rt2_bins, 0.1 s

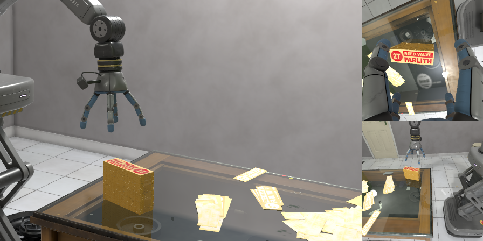R 513 -34 200, 13 -5 -99, -45 89 -10, 126, tips 0 -73 123, 72 0 123, 0 73 123, -72 0 123. Camera 1223 -1218 554, -40 89 -24, 91 42 6

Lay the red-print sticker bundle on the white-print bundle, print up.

0 128 128 129 128 128 128 0 128 128 128 128 128 128 128 128 128 128 128 128
